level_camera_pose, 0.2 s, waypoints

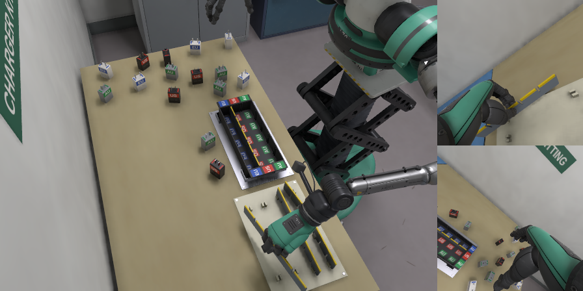R 40 618 923, 0 100 0, -92 0 -40, 96, tips 15 -12 123, 21 106 124, 4 106 125, -13 107 122, -28 104 102. L 140 873 341, -8 100 -5, 88 9 47, 0, tips 15 -41 124, 23 -55 125, 7 -54 125, -10 -44 56, -22 -42 51. Base. Camera 1751, 0 80 59, 100 0 0
R510655481500600500408500460096t500500500i500500500m500500500r500500500l500500500 L535718335492600495588509547000t500500500i500500500m500500500r500500500l500500500 B500500500

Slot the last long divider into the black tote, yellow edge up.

L535716341492600496589509545000t501486495i499507497m499506497
